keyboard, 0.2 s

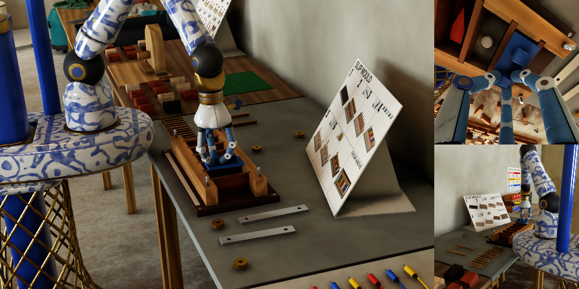R -48 672 1598, 1 100 1, 26 1 -96, 17, tips 0 -18 146, 14 8 147, -14 8 146. Base. Camera 1638, -2 37 93, 100 7 0

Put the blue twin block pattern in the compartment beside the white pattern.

> f2 s1 x15
